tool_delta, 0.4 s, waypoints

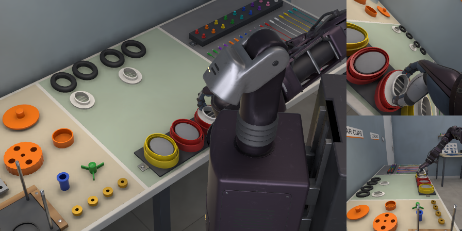R 98 1006 1125, 0 100 1, -71 -1 70, 54, tips 12 6 104, 20 73 105, 5 73 104, -9 36 47, -18 35 43. Base. Camera 1061, -1 67 74, 100 1 0

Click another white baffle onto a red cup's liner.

R499500503501500500502t500498500i500502500m500502500r500500500l500500500 B500500500
